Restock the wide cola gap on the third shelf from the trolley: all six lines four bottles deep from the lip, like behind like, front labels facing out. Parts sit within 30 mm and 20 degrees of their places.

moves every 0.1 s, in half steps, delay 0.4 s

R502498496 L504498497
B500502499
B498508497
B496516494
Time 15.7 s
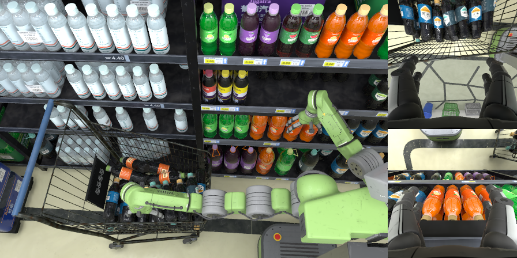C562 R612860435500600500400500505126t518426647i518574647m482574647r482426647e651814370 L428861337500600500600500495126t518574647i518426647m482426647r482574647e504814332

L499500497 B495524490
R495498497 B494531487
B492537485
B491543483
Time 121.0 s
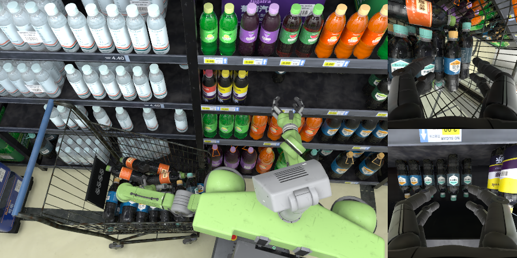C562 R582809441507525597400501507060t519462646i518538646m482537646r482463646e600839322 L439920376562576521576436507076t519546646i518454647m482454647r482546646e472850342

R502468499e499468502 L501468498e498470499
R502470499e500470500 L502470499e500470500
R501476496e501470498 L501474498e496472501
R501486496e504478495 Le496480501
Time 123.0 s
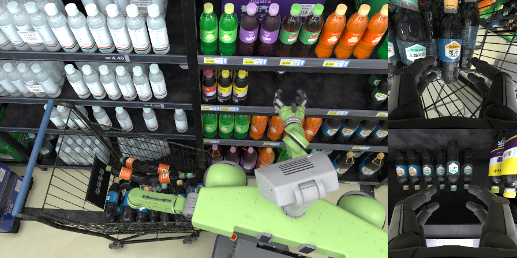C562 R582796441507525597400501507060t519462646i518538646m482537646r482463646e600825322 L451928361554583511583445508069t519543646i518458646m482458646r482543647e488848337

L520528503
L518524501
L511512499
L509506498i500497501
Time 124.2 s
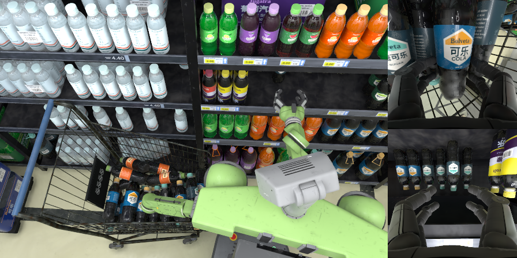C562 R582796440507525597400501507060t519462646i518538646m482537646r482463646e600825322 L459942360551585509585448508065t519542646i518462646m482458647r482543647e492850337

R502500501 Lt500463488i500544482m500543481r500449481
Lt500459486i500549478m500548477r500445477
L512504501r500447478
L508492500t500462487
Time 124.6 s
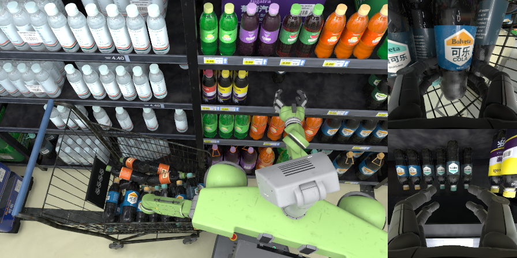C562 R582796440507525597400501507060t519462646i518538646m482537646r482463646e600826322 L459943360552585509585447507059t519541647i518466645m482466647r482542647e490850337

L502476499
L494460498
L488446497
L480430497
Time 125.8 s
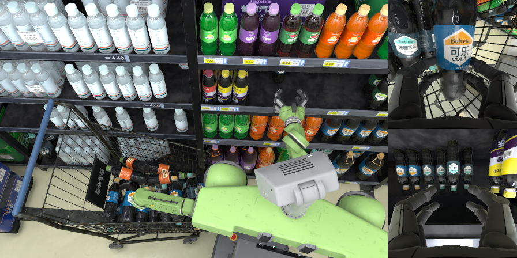C562 R582796441507525597400501507060t519462646i518538646m482537646r482463646e600826322 L454919359553585508584447508056t519538646i518466645m482466646r482539646e493846336

hold
R501502490498508501500t500495500i500506500m500507500r500494500 L506490516508504502500
R500504479498516501500t500489500i500511500m500512500r500488500 L514484537518508503500i500550477
R498506468498526501500t500484500i500516500m500516500r500484500 L523476558528512504500
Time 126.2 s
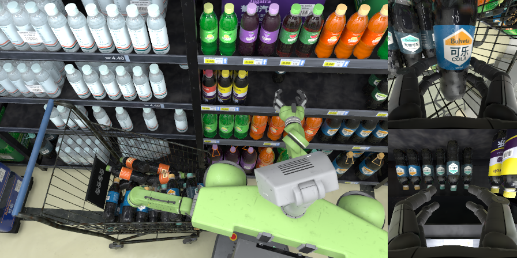C562 R582796441507525597400501507060t519462646i518538646m482537646r482463646e600826322 L452913359553584508584446508056t519538646i518466645m482466646r482539646e491843336

R497508460498536501500t500484500i500516500m500516500r500483500 L531470575534516503500
R497510451498544501500 L537458591540520505500
R497514445499550502500r500494500 L545452598543524504500
R498516439500552500500 L552444598543526502500
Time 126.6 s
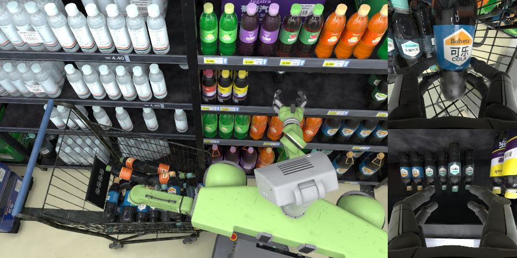C562 R582797438514526595401500515075t519454646i518545647m482545646r482455647e599826321 L453911364553584512585447500056t519538646i518466645m482466646r482539646e494843336

R498514439502552501500 L556440597542526499500
R499512444502548501500 L562438592538526498500e510498507
R498512449502542499500 L565438587537528496500e506500510
R499510460502530499500 L573436581537530494500e503498511
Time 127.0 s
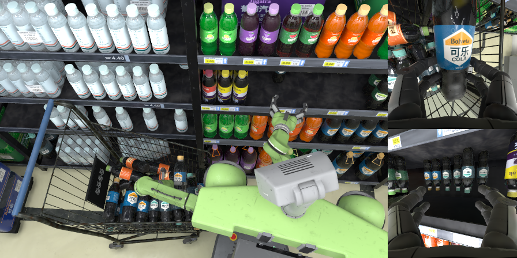C562 R582799429539527588409499541101t519441646i518558647m482558646r482441647e595825322 L460904381552581525585452477056t519538646i518466645m482466646r482539646e498843337

R500506471502520499500 L577436573536530491500e501494513
R503502482502512501500 L587436568534532489500e501496513
L591438561533532486500
R501500496 L599440553530530483500
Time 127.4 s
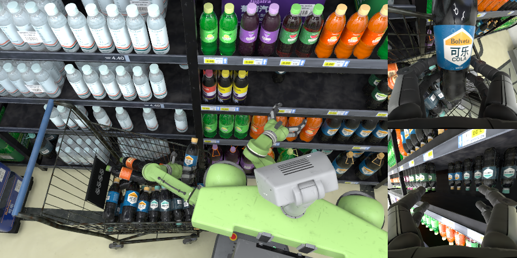C562 R582802418566526570427499569102t519441646i518559647m482558646r482441647e587825326 L473892401559573535577462449056t519538646i518466645m482466646r482539646e501842338

L604444544528528483500
L609448533522526481500
L613450525518526480500
L617454518514524481500
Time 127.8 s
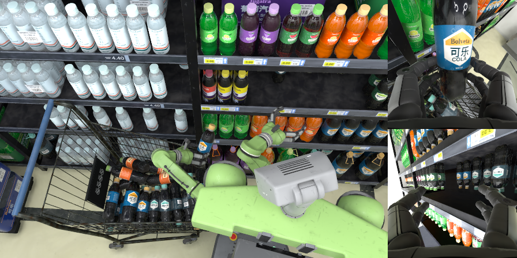C562 R582803414573525564434498576102t519441646i518559647m482558646r482441647e585825326 L493879417573559535558473423056t519538646i518466645m482466646r482539646e502841341

L618456514507522483500
L620458509504520487500
L619458506502520486500
L620458502502518486500
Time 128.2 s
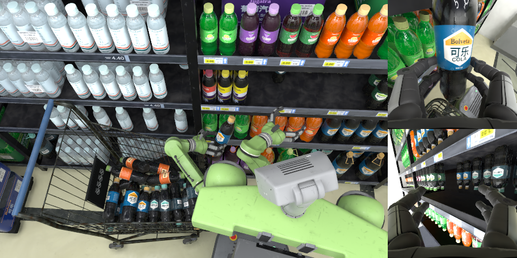C562 R582803414573525564434498576102t519441646i518559647m482558646r482441647e585825327 L514869424584546528541479411056t519538646i518466645m482466646r482539646e504841342

L618454500504518487500
L617448497508516486500
L616444495511514482500
L614440494514512481500
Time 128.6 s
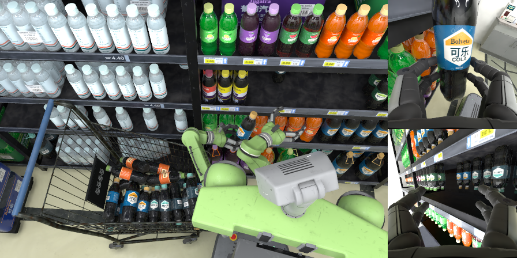C562 R582803414573525564434498576102t519441646i518559647m482558646r482441647e585825327 L539861426591537516525478406056t519538646i518466645m482466646r482539646e507841343

L608436493518512480500
L596438492519510478500
L582446490516506480500
L560456492513504485500
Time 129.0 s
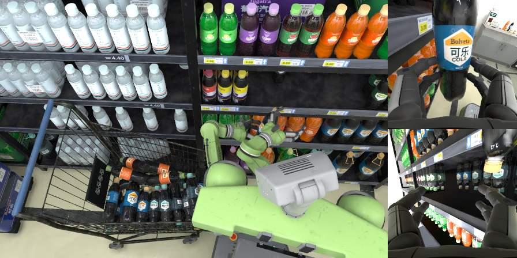C562 R582803414573525564434498576102t519441646i518559647m482558646r482441647e585825327 L563852426596528506511481403056t519538646i518466645m482466646r482539646e510840346

L541468493510502488500
L522480496
L509490496
hold
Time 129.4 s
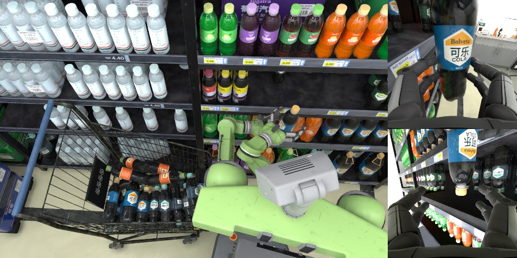C562 R582803414573525564434498575102t519441646i518559647m482558646r482441647e585825327 L586839424599513501502493400056t519538646i518466645m482466646r482539646e514841348

L501496498501500498500
hold
hold
R518508511502500494500t500505500i500497500m500497500r500503500
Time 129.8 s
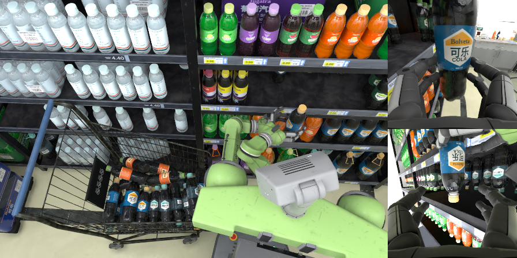C562 R582803414573525564434498575102t519441646i518559647m482558646r482441647e585825326 L590836424600509500501495400056t519538646i518466645m482466646r482539646e514841348

R534516526503500490500t500510500i500492500m500491500r500508500
R543518533503500490500t500512500i500488500m500487500r500512500
R541514530502498494500i500488500m500487500r500512500
R536510527t500505500i500488500m500487500r500512500
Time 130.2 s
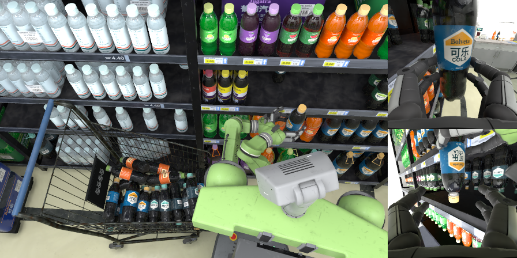C562 R582803414573525564434498575102t519441646i518559647m482558646r482441647e585825327 L590836424600508500501496400056t519538646i518466645m482466646r482539646e514841348

R530506521501500498500t500503500i500488500m500488500r500512500
R518502511t500505500i500488500m500488500r500512500
Rt500507500i500501500m500488500r500512500
Rt500509500i500502500m500488500r500512500
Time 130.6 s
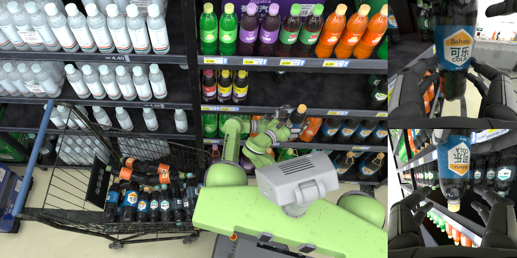C562 R589806421574520564434501575079t519453646i518548647m482546646r482452647e588826327 L590836424600508500501495400056t519538646i518466645m482466646r482539646e514841348

Rt500512500m500488500r500512500
Rt500512500m500488500r500512500
Rt500499500m500501500r500512500
Rt500506498i500490499m500490497r500508497
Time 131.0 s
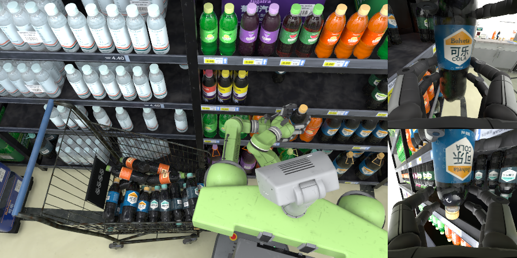C562 R593807424574519564434501575064t519460646i518540647m482530646r482468647e590827327 L590836424600509500501495400056t519538646i518466645m482466646r482539646e514841348

Rt500521494i500469493m500470487r500524489
Rt500534487i500452482m500454474r500538476
Rt500538484i500448478m500452470r500543472
Ri500449479m500454472r500542473
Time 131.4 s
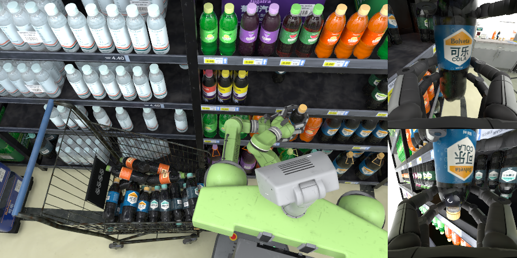C562 R593807424574519564434501575060t519466647i518542647m482526648r482479647e590827327 L590836424600509500501495400056t519538646i518466645m482466646r482539646e514841348

Rr500541474
R501498496
R501496496
R501494496
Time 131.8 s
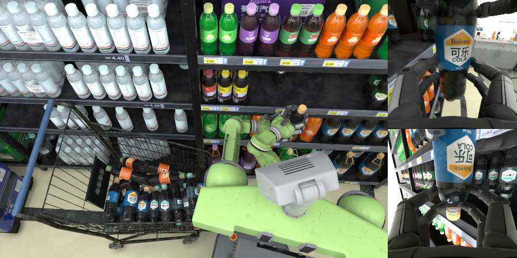C562 R593807424574519564434501575054t519468646i518538646m482522646r482483645e590827327 L590836424600508500501496400055t519538646i518466645m482467646r482538646e514841348

R501490498
hold
hold
hold
L501496496500500500500
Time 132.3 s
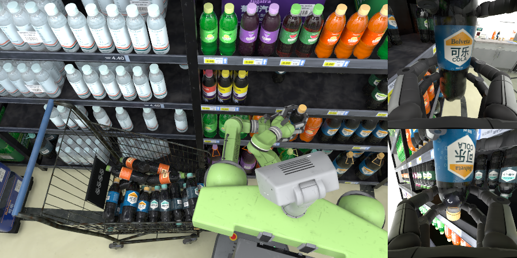C562 R593807424574519565434502575054t519468646i518538646m482522646r482483645e590827327 L590835424600508500501496400055t519538646i518466645m482467646r482538646e514841349

hold
Lt499463488i501550477m501548477r501449478
hold
L501500498t500466490i501546480m501545480r501453482
Lt500484497i501523494m501522494r501477495
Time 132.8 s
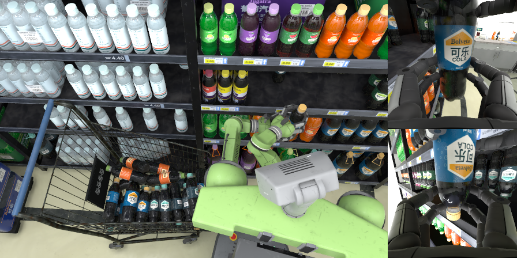C562 R593806424574519564434502575054t519468646i518538646m482522646r482483645e589826328 L590835424600508500500496400055t518538646i518466645m482466646r482538646e514841349

Rr500540475 Lt501500500i500500501m500500501r500500501
Lt500501500i500499500m500499500r500501500
Lt500501500i500499500m500499500r500501500
Lt500501500i500499500r500501500
Lt500503500i500498500m500498500r500503500
Lt500510500i500488500m500488499r500510500
Lt500514500i500483500m500481499r500514500
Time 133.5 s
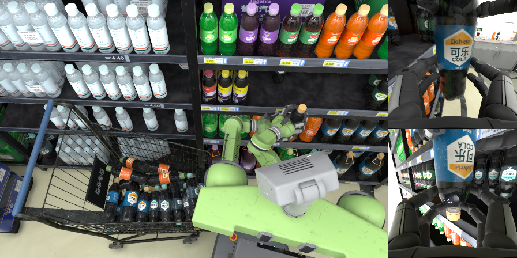C562 R593806424574519564434502575054t519468646i518538646m482522646r482483645e589826328 L590835424600508500501496400061t519541646i518463646m482463647r482541646e514841349

Lt500516500i500481500m500480499r500516500
Lt500515500i500482500m500482500r500517500
Lt500515501i500483500m500484500r500517500
Lt500511501i500486500m500487500r500514500
Lt500508500m500492500r500507500
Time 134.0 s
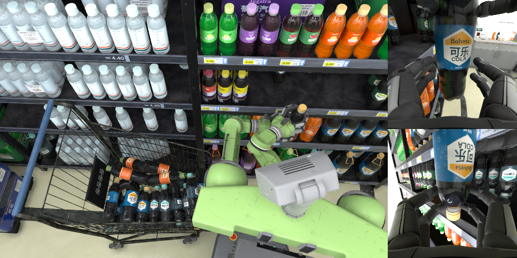C562 R593806424574519564434501575054t519468646i518538646m482522646r482483645e589826328 L590835424600508500501496400081t519550646i518453646m482453647r482550647e514841349

hold
Lt500501499
hold
Ri501449478r501539476
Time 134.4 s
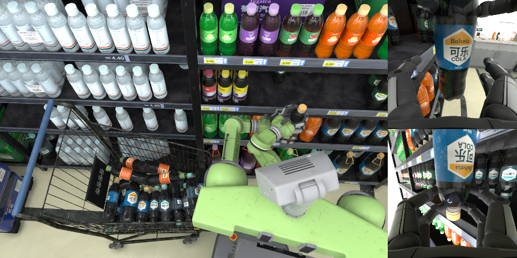C562 R593806424574519564434501575054t519468646i518538646m482522646r482483645e589826328 L590835424600508500501496400123t519570647i518430647m482430646r482571647e514841349

L499498496
L485498496
L464498496
L441496496
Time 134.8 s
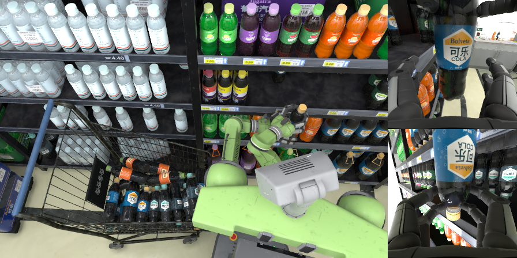C562 R593806424574519564434501575054t519468646i518538646m482522646r482483645e589826328 L590835424600508500501496400126t519573646i518427647m482427646r482573647e514841349

L422494497
R508486500503496497500 L407498499497496503500
R523472508508490494500 L398508501492492506500
R544454521508480494500 L390516500490488507500
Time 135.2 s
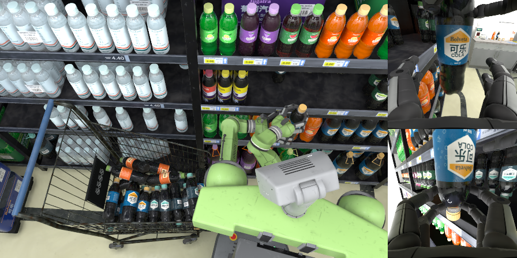C562 R594806424574519564434501575054t519468646i518538646m482522646r482483645e589826328 L585835424600508500501496400126t519573646i518427647m482427646r482573647e514841348

R562438532503470497500 L380522500489482509500
R578432541493460502500 L376524497486478513500
R587436545485450508500e544482498 L376524492486476515500
R586450543482444512500e542490514 L374522492485474517500
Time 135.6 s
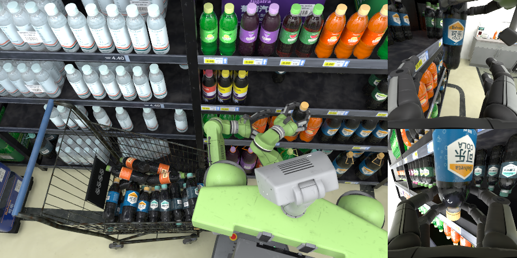C562 R596803426571515569430501572054t519468646i518538646m482522646r482483645e591827327 L564836425599511504505492400126t519573646i518427647m482427646r482573647e510840346

R581466537485442510500e545494523 L372522491486472519500
R577480522489440509500e551500518 L372524491486470521500
R572490503497440510500e554502509 L374524492485470523500
R568490486508440508500e555504497 L375526488485468523500
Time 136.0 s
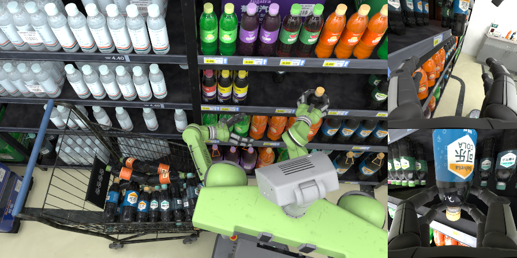C562 R614791438542525587410502543054t519468646i518538646m482522646r482483645e602824325 L535842425595522521525483405126t519573646i518427647m482427646r482573647e507839342

R565488475515442504500i501449478m501455473r501539477e554506494 L376526484488468521500
R567492475522446502500e556504499 L375530480488466521500
R569502484525450501500e556504514 L376530476488466521500
R556504514520462502500e555500532 L378530470486466521500e490500499
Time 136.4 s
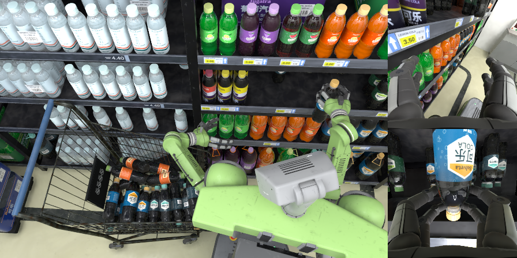C562 R628789441501529596400497502054t519468646i518538646m482522646r482483645e613824327 L508848424584539538548480415126t519573646i518427647m482427646r482573647e503837341

R538502548515478500500 L379528464486466521500e480496497
R517496573e522490533 L381522458484464520500e483500495
R506498581e522478556 L379518450483462522500e490500497
R502498582 L379512441481462522500
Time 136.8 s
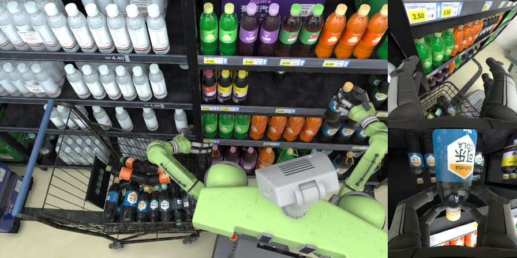C562 R641789439467514593406499467054t519468646i518538646m482522646r482483645e624825330 L482855419567553552569481431126t519573646i518427647m482427646r482573647e499837340

R503504580 L382508438482462520500
R503516584 L387502435482462520500
R504528588i501449478m501455473r501539478 L388498433482462520500
R504534590i501449478m501455472r501539477 L396494435482464520500
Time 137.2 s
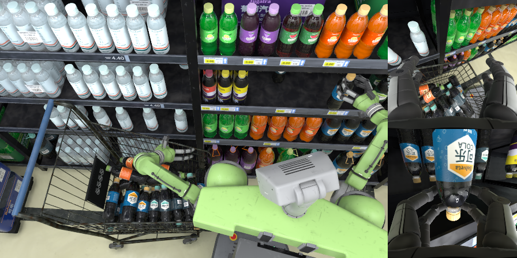C562 R643789454463511592407501463054t519468646i518538646m482522646r482483645e629822338 L460859411546566559585485450126t519573646i518427647m482427646r482573647e497837339

R503534584i501449478m501455473r501539478 L407494441484468518500
R502526573i501449478m501455473r501539478 L428492453488476513500
R502516561i501449478m501455473r501539478 L448492465491482510500
R500506546i501449478m501455473r501539478 L471496477
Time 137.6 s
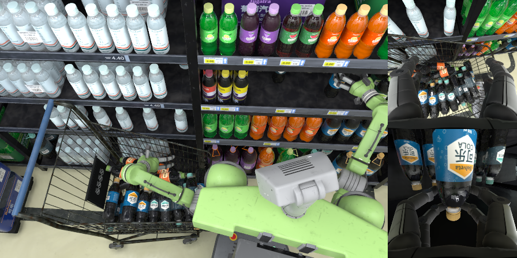C562 R645795475463512592407500463054t519468646i518538646m482522646r482483645e633816354 L433860397518579559598494479126t519573646i518427647m482427646r482573647e491835338

R499502533i501449478m501455473r501539478 L487498488499496504500
R499504525i501449478m501455473r501539478 L495498495499498502500
R499508518i501449478m501455473r501539478
R499506510i502449478m501455473r501539478
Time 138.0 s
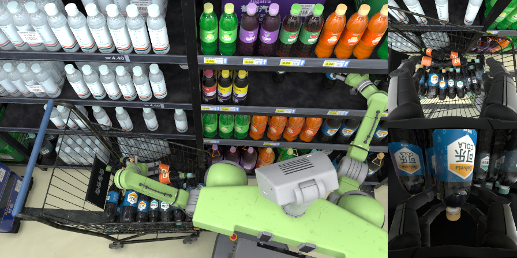C562 R646800488464511592407501463054t519468646i518538646m482522646r482483645e635812361 L421859390505583555600499492126t519573646i518427647m482427646r482573647e487835337

Ri502449478m501455473r501539477
Ri502449478m501455472r502539477
R502506501i502449478m501455472r502539477 L502498499
Ri502449478m501455473r502539478
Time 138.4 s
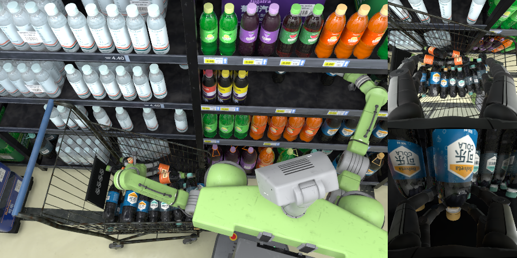C562 R646801493464511593407501464054t519468646i518538646m482522646r482483645e636809366 L420859389504584555600500493126t519573646i518427647m482427646r482573647e487835337

Ri502449478m502455473r502539478
Ri502449478m502455473r502539478
R501498498t499537485i502449478m502455473r502539478
Ri502449478m502455473r502539478
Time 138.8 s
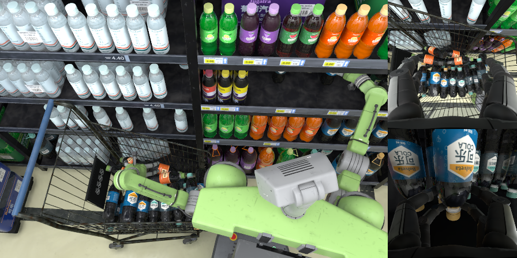C562 R646801494464511593407501464055t519468646i518539646m482522646r482483645e636808367 L420859389504584555600500493126t519573646i518427647m482427646r482573647e487835337

Ri502449478m502455473r502539478
Ri502449478m502455473r502539478
Ri502449478m502455473r502539478
R501496496i502449478m502455473r502539478
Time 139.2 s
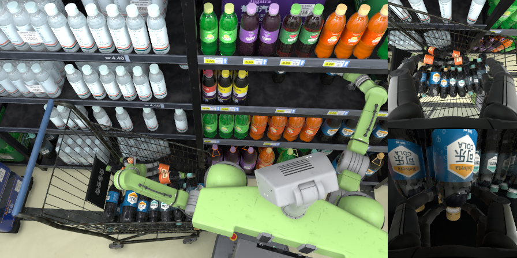C562 R646801494464512593407500464055t519468646i518538646m482522646r482483645e636808367 L420859389504584555600500493126t519573646i518427647m482427646r482573647e487835337

Ri502449478m502455473r502539478
Ri502449478m502455473r502538478
Ri502449478m502455473r502538478
Ri502449478m502455473r502538478
Ri502449478m502455473r502538478
Ri502449478m502455473r502538478
Ri502449478m502455473r502538478
Ri502449478m502455473r502538478
